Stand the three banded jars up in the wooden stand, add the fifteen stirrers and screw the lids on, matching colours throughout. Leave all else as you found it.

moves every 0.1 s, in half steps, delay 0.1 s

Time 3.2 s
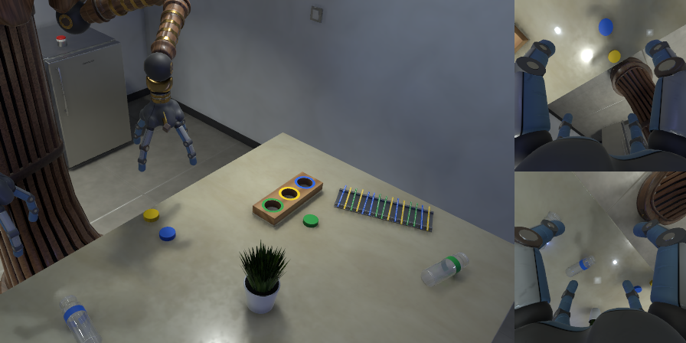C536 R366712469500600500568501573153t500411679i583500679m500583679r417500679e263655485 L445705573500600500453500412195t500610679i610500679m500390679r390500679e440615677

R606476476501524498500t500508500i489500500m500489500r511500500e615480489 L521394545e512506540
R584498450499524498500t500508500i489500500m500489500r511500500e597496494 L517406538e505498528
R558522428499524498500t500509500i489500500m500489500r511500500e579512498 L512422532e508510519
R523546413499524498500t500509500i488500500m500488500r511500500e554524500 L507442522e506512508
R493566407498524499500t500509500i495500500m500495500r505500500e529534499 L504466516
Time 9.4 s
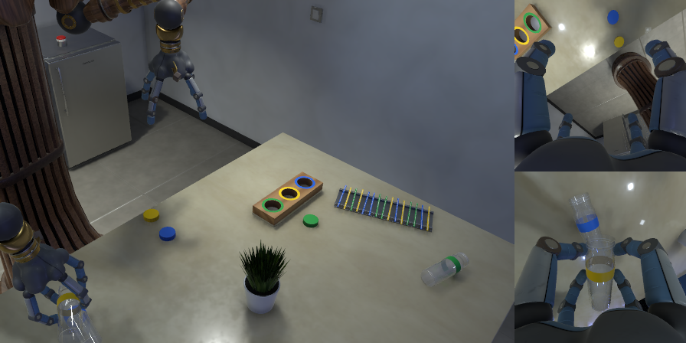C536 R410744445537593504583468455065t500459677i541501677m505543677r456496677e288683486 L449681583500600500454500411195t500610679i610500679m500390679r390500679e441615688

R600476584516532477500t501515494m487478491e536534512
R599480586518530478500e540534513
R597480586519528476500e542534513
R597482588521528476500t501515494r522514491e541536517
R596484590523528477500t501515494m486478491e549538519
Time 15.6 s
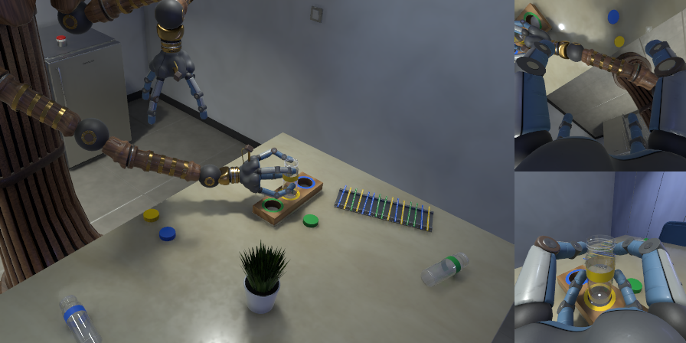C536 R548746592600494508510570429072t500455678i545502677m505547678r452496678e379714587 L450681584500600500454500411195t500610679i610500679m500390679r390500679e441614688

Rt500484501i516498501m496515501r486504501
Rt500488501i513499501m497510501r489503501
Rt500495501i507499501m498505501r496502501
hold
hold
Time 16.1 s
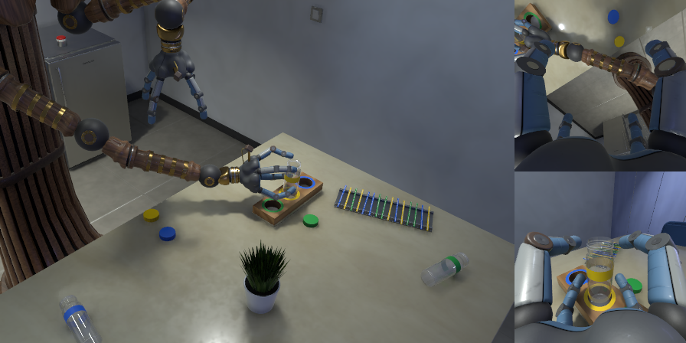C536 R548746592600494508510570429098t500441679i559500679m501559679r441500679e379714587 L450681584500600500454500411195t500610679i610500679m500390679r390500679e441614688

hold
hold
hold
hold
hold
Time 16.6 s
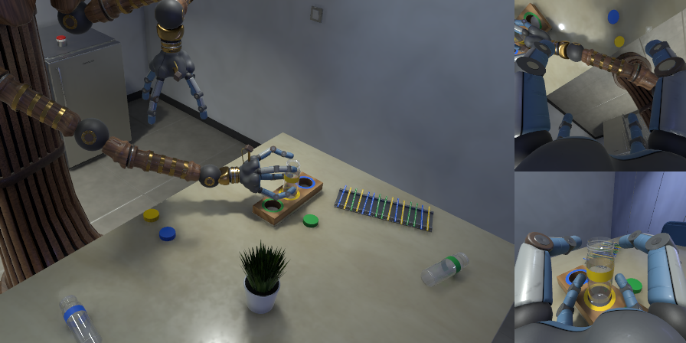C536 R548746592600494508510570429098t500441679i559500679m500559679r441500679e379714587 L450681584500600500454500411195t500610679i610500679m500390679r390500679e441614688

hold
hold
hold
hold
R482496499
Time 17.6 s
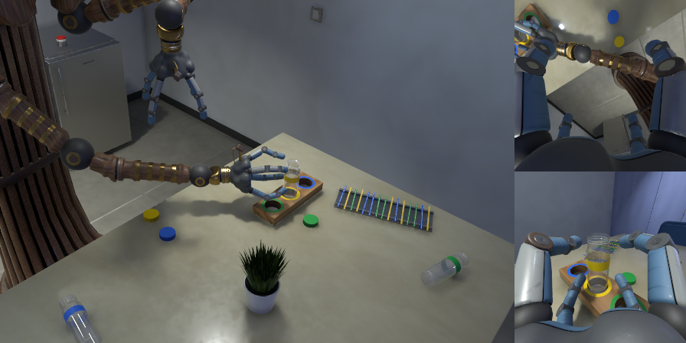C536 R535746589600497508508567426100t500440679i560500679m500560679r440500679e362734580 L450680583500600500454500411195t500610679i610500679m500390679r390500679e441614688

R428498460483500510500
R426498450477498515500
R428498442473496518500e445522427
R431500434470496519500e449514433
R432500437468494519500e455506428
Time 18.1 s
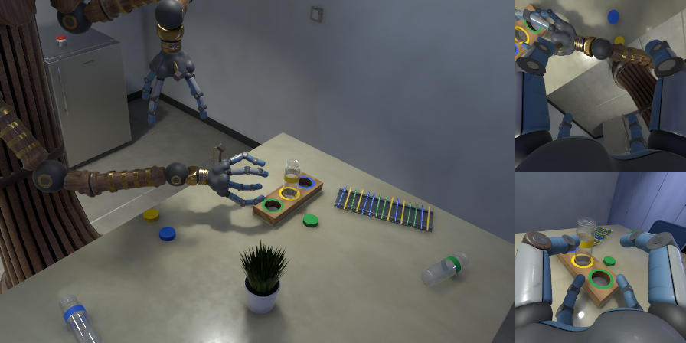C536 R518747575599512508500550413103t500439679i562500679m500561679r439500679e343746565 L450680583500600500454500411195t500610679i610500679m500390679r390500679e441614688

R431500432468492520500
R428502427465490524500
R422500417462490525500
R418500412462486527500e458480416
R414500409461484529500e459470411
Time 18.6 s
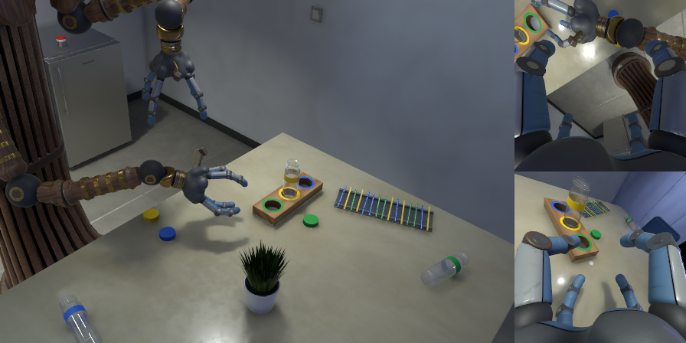C536 R495748552592538507502515401103t500439679i562500679m500561679r439500679e329746546 L450681583500600500454500411195t500610679i610500679m500390679r390500679e441615688

R411502404461482531500e462462409
R411502406461478531500e463454412
R411502406463476532500e465448412
R411502406465476532500e469442413
R413502405465474532500e471436416
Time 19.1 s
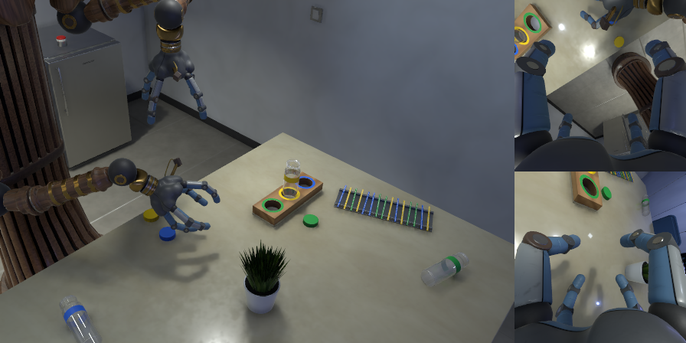C536 R470750528577563506522482404103t500439679i562500679m500562679r439500679e317737524 L450681583500600500454500411195t500610679i610500679m500390679r390500679e441614688

R413502405467470533500e471432420
R411502406469470533500e472428424
R411502406471468532500e475426429
R413500405473466532500e478424436
R413500405475466533500e482424443
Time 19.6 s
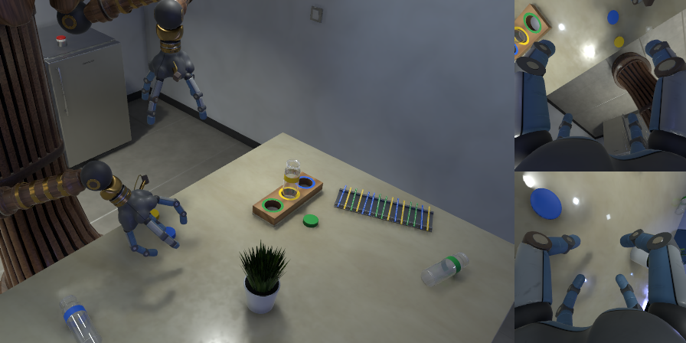C536 R448751505558582505552468421103t500439679i562500679m500562679r439500679e306720506 L449680583500600500454500411195t500610679i610500679m500390679r390500679e441614688

R413500407477466533500e485426448
R413502407479464534500e488426453
R411502404481462532500e492430461
R411500404483462533500e495430465
R411500406485462533500e500430469
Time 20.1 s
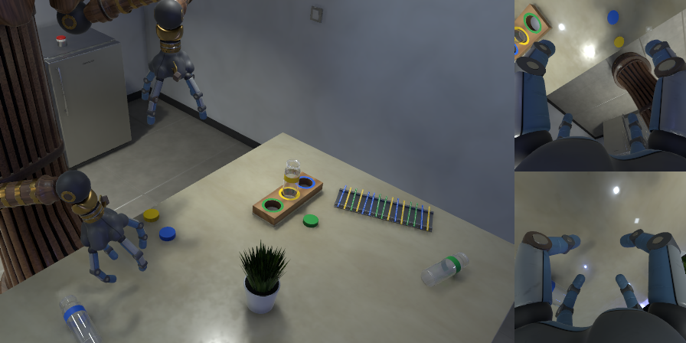C536 R421753478528596503586477454103t500439679i562500679m500562679r439500679e300703495 L449681583500600500454500411195t500610679i610500679m500390679r390500679e441614688

R413500407487460532500e505434474
R416500410490462530500e509442480
R426498420490466528500e515448483
R439498434491472525500e518456488
R456498453495480517500e516468494
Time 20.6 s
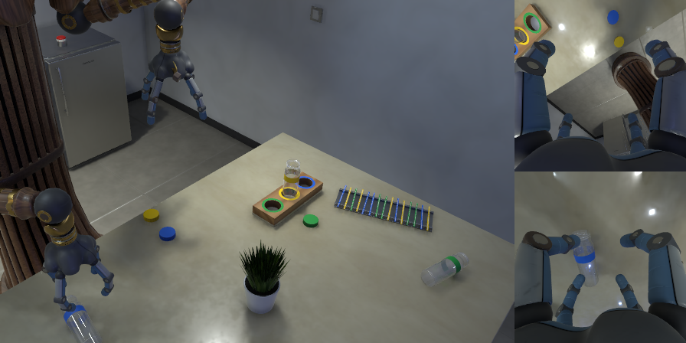C536 R402754458505600501599496484103t500439679i562500679m500562679r439500679e298690489 L449681583500600500454500411195t500610679i610500679m500390679r390500679e441615688

R474498474497488510500
R488496491
hold
hold
hold
hold
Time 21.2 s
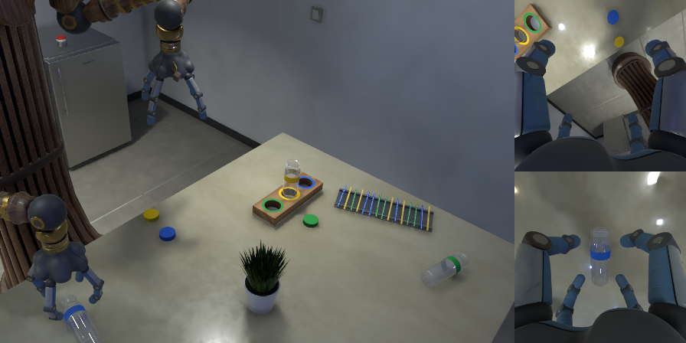C536 R398754454500600500599500489103t500439679i562500679m500562679r439500679e299687489 L450681583500600500454500411195t500610679i610500679m500390679r390500679e441614688

hold
R501498504
hold
R501498504
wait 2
R497514503499500502500
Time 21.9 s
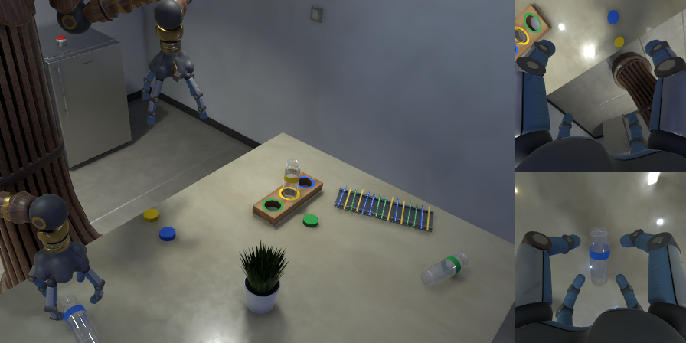C536 R399755454500600500599500489103t500439679i562500679m500562679r439500679e299687489 L450680583500600500454500411195t500610679i610500679m500390679r390500679e441614688

R498534501
R498558501
R498568501500502500500t500503500i498500500m500497500r503500500
R497558503t500508500i492500500m500492500r508500500
R499536504t500504500i497500500m500497500r503500500e513512507
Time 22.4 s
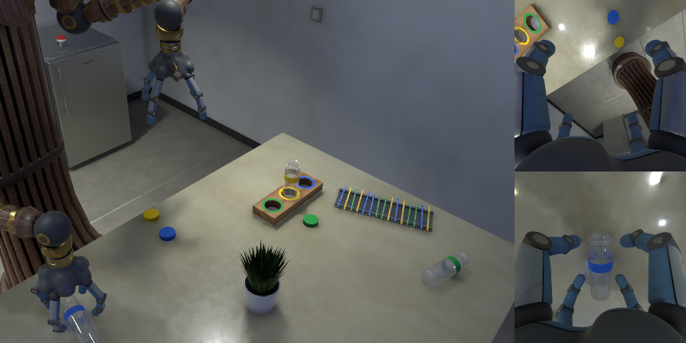C536 R398770454499600500599501489094t500444679i558500679m500557679r443500679e301695491 L450681583500600500454500411195t500610679i610500679m500390679r390500679e441614688

R499516504t500506499i491500499m500491499r509500499
Rt500502500i498500500m500498500r502500500
Rt500505500i496500500m500495500r505500500
Rt500506500i494500500m500494500r506500500
R499498504t500511500i489500500m500488500r512500500
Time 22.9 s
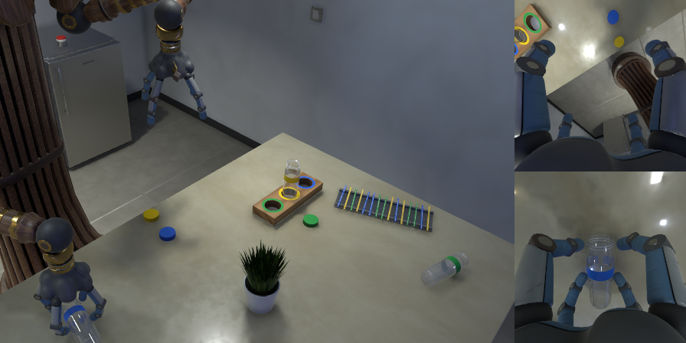C536 R398772454499600500599501489082t500450679i552500678m501552679r449500679e301695491 L450680583500600500454500411195t500610679i610500679m500390679r390500679e441614688

Rt500511500i489500500m499501500r499500500
Rt500510501i489500501r498501500
Rt500504498i494500498m498489497r511502497
Rt500509495i484498493m499474492r525501492
Rt500517491i474497487m500464486r534501486
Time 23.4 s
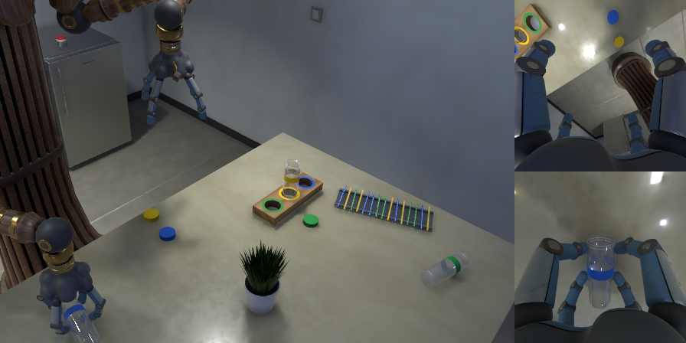C536 R398772454499600500599501489071t500457679i543502678m502548679r453498679e301695492 L449680583500600500454500411195t500610679i610500679m500390679r390500679e441614688

Rm497469488r531503488
Ri476496490m494474490r527507489
Ri477494490m491476490r524510490
Ri477493490r524511490
Ri477492490m490476490r524512490
hold
R499494504i477491490m489476490r524513490
R499482504
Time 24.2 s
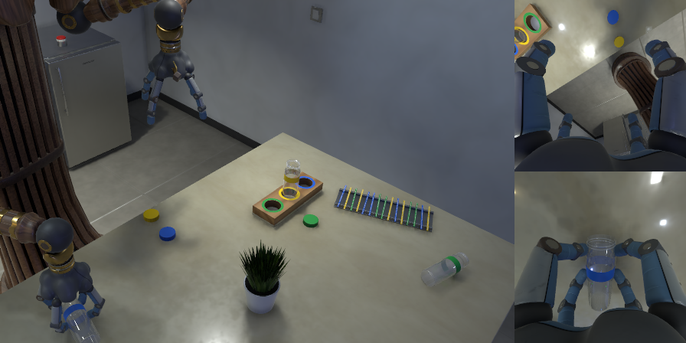C536 R398772454499600500599501489064t500459677i541503677m506543677r457494677e301695492 L450680583500600500454500411195t500610679i610500679m500390679r390500679e441614688

R499466502i477489490m488476490r524514490
R499438502
R499418504
R499424504i477488490m487476490r525515490e509464490
R497446503e508470492
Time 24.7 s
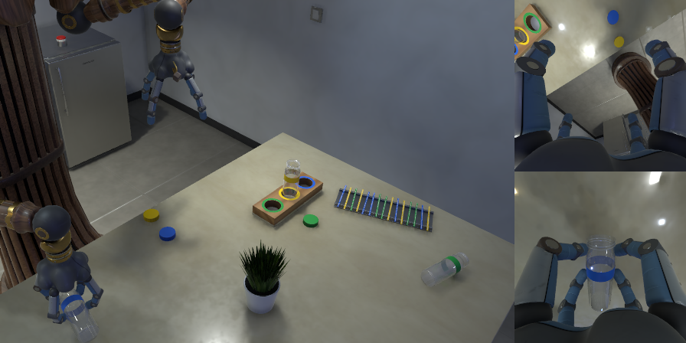C536 R399758454500600500599500489064t500459677i541503677m506543677r457495677e300688489 L450681583500600500454500411195t500610679i610500679m500390679r390500679e441614688

R499472504i477487490m486476490r525516489
hold
R499498504i477486490m485476490r525517489
hold
Ri477485490m484475490r525518489
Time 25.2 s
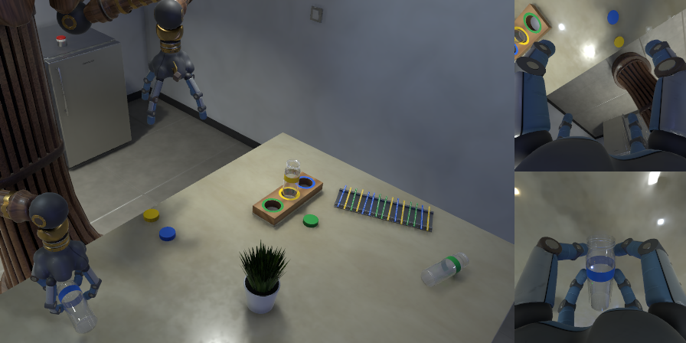C536 R399753454499600500599501489064t500459677i541502677m506543677r457495677e299686488 L450681583500600500454500411195t500610679i610500679m500390679r390500679e441615688

hold
Ri478484490m483475490r525518489
R497496503
Ri478483490m482475489r525519489
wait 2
Rm481475489 B501502499
B502508496
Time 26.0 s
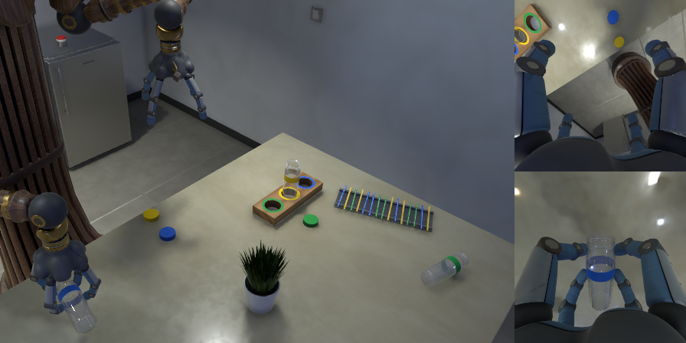C536 R398753454499600500599501489064t500459677i542502677m506543678r457496677e299686489 L450680583500600500453500411195t500610679i610500679m500390679r390500679e442615688

B505517490
Rt501516493m480475489 B507527485
B510535481
B512543477
B515549474
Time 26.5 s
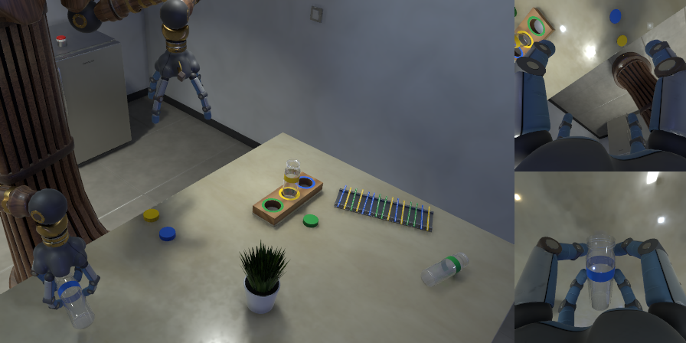C536 R397753460499600500598501483064t500459677i542502677m505543678r457496677e301686500 L456680585500600500448500414195t500610679i610500679m500390679r390500679e455615691

B516555470
B518559467
B519562465
B520564465
B519565464
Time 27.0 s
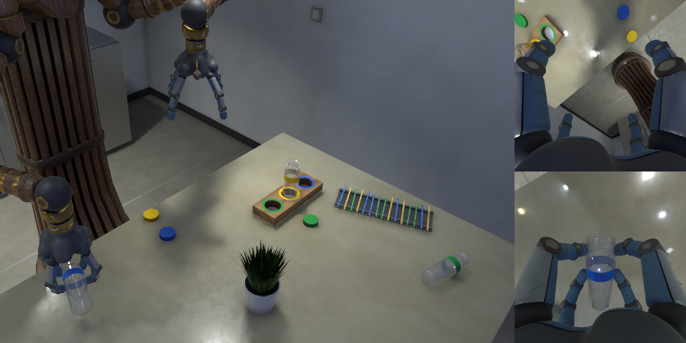C536 R396753473499600500595501469064t500459677i542502677m505543678r457496677e305686524 L472680589500600500437500422195t500610679i610500679m500390679r390500679e482615693

B519565464
B519564465
B519561466
B517556468
B515551472
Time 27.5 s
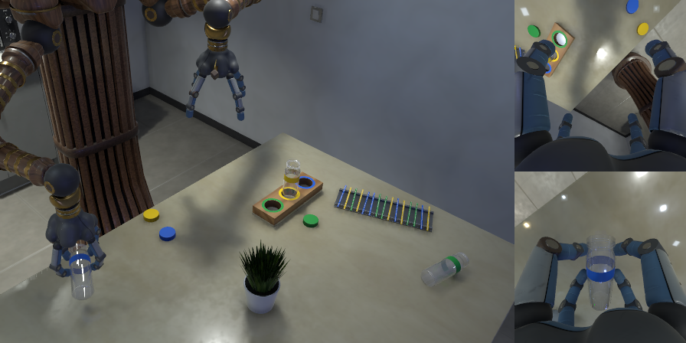C536 R397753484499600500591501458064t500459677i542502677m505543678r457496677e313686548 L486681591500600500428500430195t500610679i610500679m500390679r390500679e510615692

B513545475
B511538479
B509530483
B506522488
B503513493
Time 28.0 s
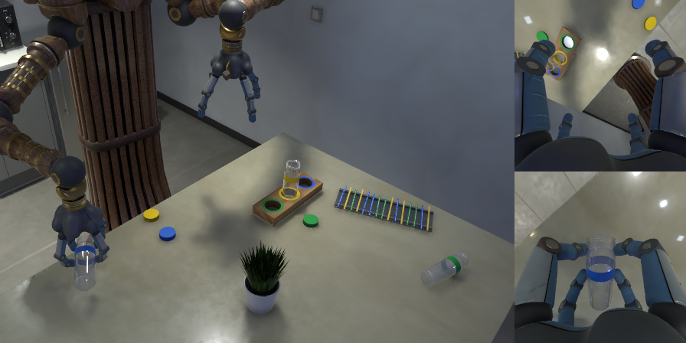C536 R398753492499600500587501451064t500459677i542502677m505543678r457496677e319686561 L495681591500600500423500436195t500610679i610500679m500390679r390500679e527614691

B501506497
B500506496
B498514492
B497525487
B496535482
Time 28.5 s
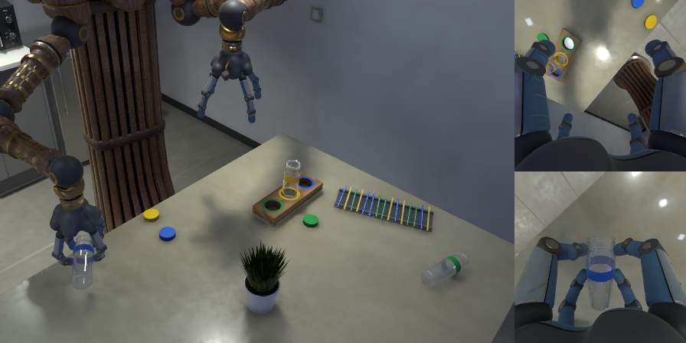C536 R395754496500600501586501448064t500459677i542502677m505543678r457496677e320686567 L495681592501600501421501439195t500610679i610500679m500390679r390500679e531614692

B496543478
B495550474
B494556471
B494560467
R498500501 B494564465
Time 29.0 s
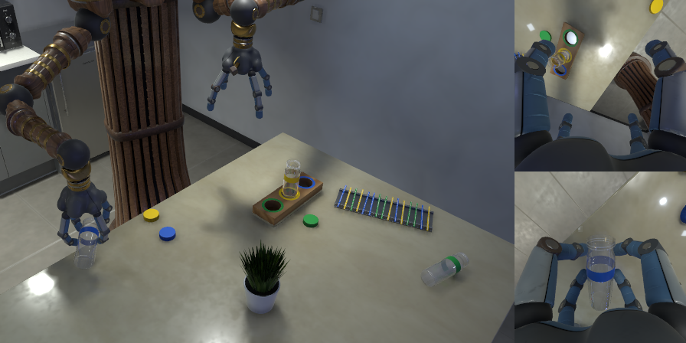C536 R393753517499600500580501439064t500459677i542502677m505543678r457496677e325686594 L503680602500600500415500448195t500610679i610500679m500390679r390500679e548615696

B494566464
B494568464
B494568464
B494567465
Rt501516493i477483489m480474488 B494563466
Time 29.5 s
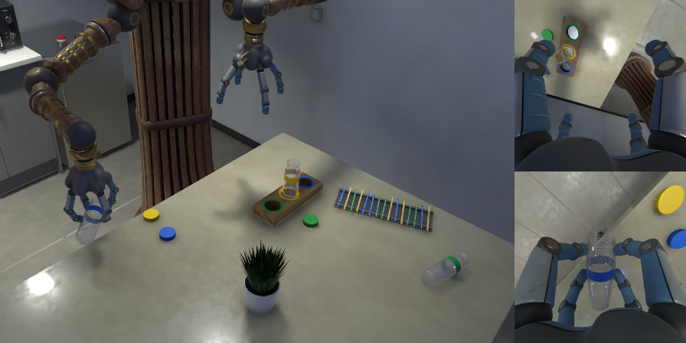C536 R393753540499600500571501430064t500459677i542502677m505543678r457496677e335686627 L512680610500600500409500459195t500610679i610500679m500390679r390500679e570615698

B494559468
B495553471
B495546475
B496539479
B497531484
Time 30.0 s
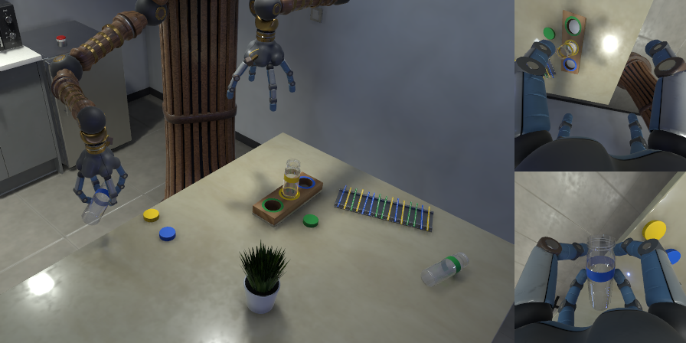C536 R394753560500600500563501423064t500459677i541502677m505543678r457496678e346687652 L520680616500600500405500469195t500610679i610500679m500390679r390500679e586615697

B498522488
B498512493
B498505497
B496506497
B493514492
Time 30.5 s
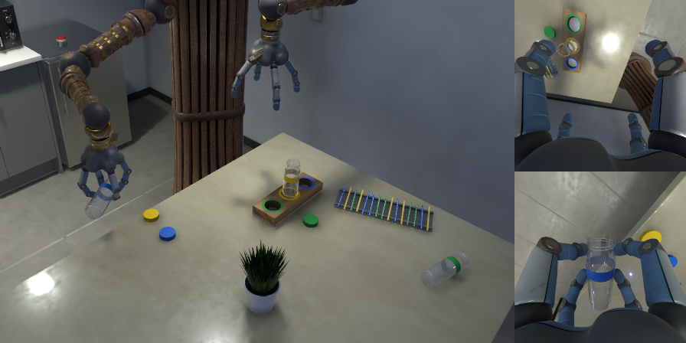C536 R394753563500600501562501421064t500459677i541502677m505543678r457496678e349686658 L521681617500600500404500471195t500610679i610500679m500390679r390500679e590615697

Rt501516493 B488523486
Rt501516493 B483531482
Rt501516493 B479538479
Rt501516493 B476545476
Rt501516493 B474550472
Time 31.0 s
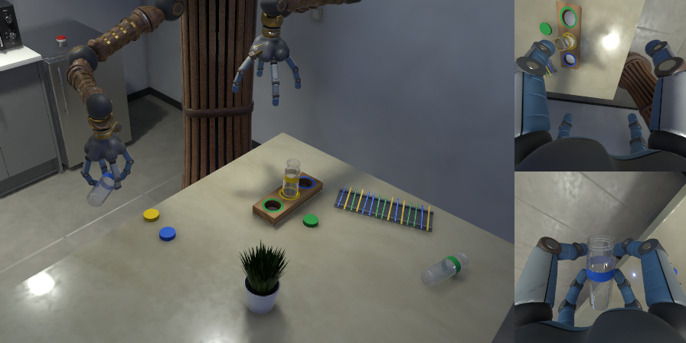C536 R393752584500600500556501417064t500459677i541502677m505543678r457496678e355686681 L525680629500600500403500478195t500610679i610500679m500390679r390500679e599614703

Rt501516493 B472554469
Rt501516493 B471558466
Rt501516493 B469560465
Rt501516493 B468561465
Rt501516493 B468560466
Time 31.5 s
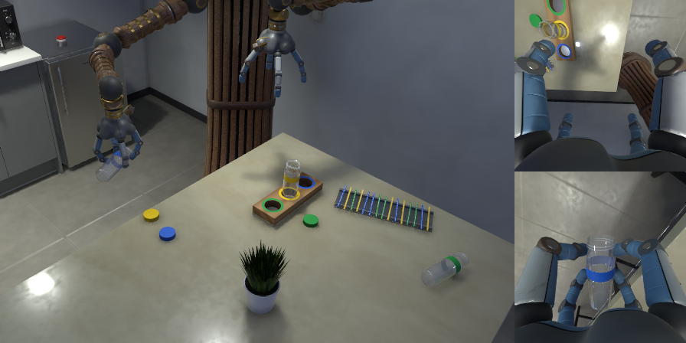C536 R395753618500600501545501411064t500459677i541502677m505543678r457496678e369686720 L530681646500600500400500490195t500610679i610500679m500390679r390500679e614615711

Rt501516493 B469559467
Rt501516493 B471557468
Rt501516493 B473553470
Rt501516493 B475548472
Rt501516493 B478542476
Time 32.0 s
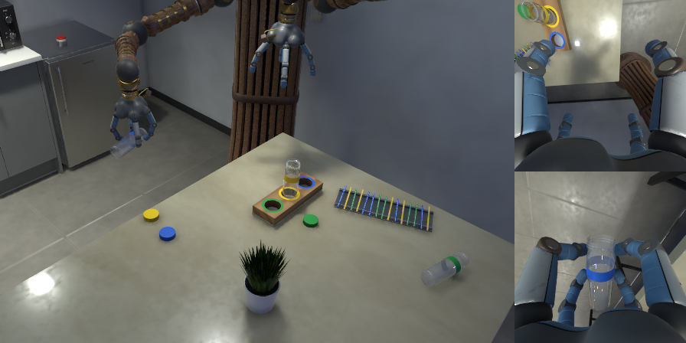C536 R401753651500600501534501406064t500459677i541502677m505543678r457496678e388687754 L539680662500600500400500502195t500610679i610500679m500390679r390500679e629615716

Rt502516493 B481535479
Rt502516493 B485527484
Rt502516492 B489520488
Rt502516492 B494512493
Rt502516493 B498506497
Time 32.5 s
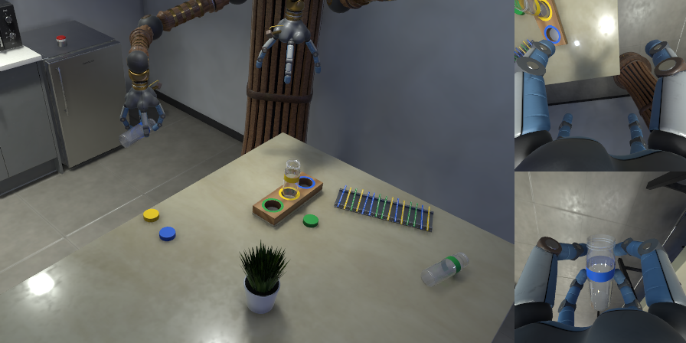C536 R405753666500600500529500404064t500459677i541502677m505543678r457496677e397687770 L544680670500600500400500508195t500610679i610500679m500390679r390500679e636615718

Rt502516493 B504508495
Rt502516493 B512518489
Rt502516493 B519530481
Rt502516493 B524540476
Rt502516493 B528547473
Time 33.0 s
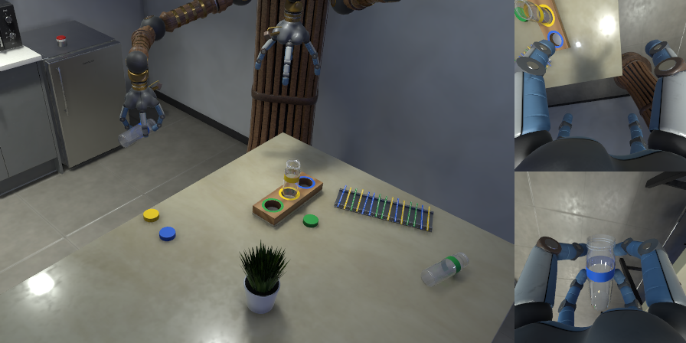C536 R407753665500600501523501403064t500459677i541502677m505543678r457496677e405686769 L546681660501600500401501514195t500610679i610500679m500390679r390500679e641615705

Rt502516493 B532551470
Rt502516493 B533552468
Rt502516493 B532550469
Rt502516493 B529545471
Rt502516493 B524539475
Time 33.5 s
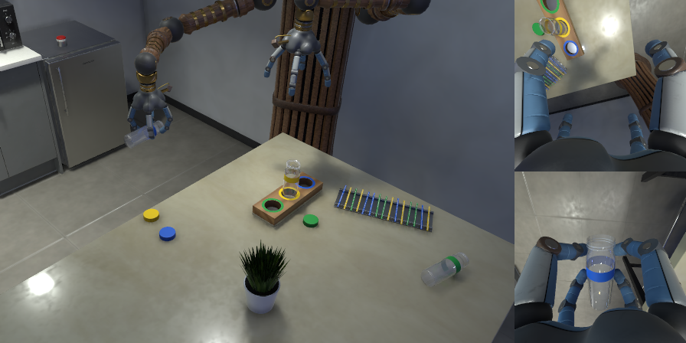C536 R413753662500600501512501401064t500459677i541502677m505543678r457496677e423687767 L550681643500600500403500524195t500610679i610500679m500390679r390500679e649615676

Rt502516493 B518530481
Rt502516493 B512520488
Rt502516493 B506509495
Rt502516493 B503508496
Rt502516493 B505516490
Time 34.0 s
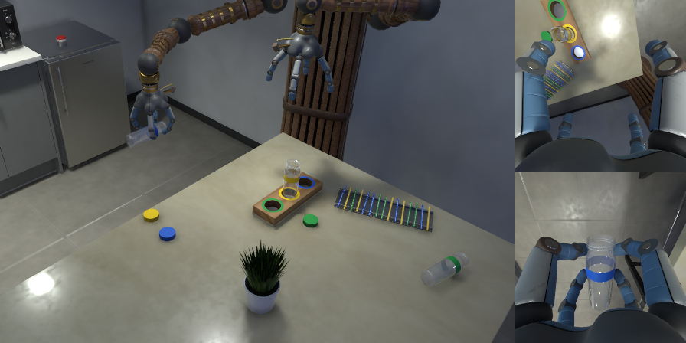C536 R415753662500600501508501400064t500459677i541502677m505543678r457496677e429686766 L551680637500600500404500528195t500610679i610500679m500390679r390500679e652614665

Rt502516493 B510530481
Rt502516493 B515542475
Rt502516493 B519551472
Rt502516493 B521556469
Rt502516493 B522558467
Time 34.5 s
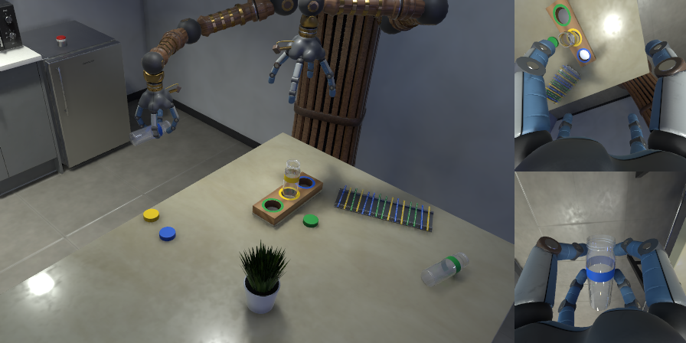C536 R422753664500600501499501400064t500459677i541502677m505543678r457496677e446686766 L556681626500600500407500537195t500610679i610500679m500390679r390500679e659615645

Rt502516493 B521556467
Rt502516493 B519550469
Rt502516494 B516542473
Rt502516494 B512533480
Rt502516493r526519488 B508521487
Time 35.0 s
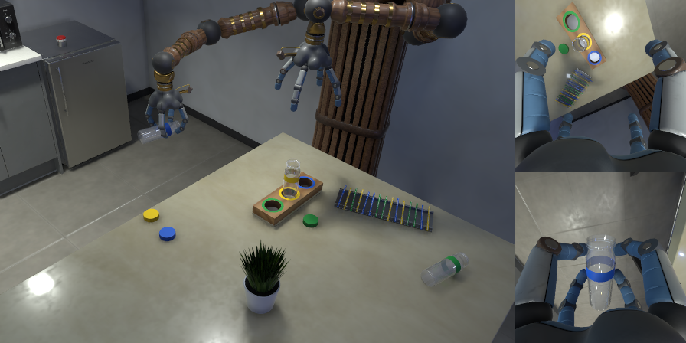C536 R429753666500600501487501401064t500459677i541502677m505543678r457496677e464687766 L557681614500600500412500548195t500610679i610500679m500390679r390500679e662614622

Rt502516493 B503509494
Rt502516493 B501508496
Rt502516493 B502519490
Rt502516493 B505533481
Rt502516493 B507545475
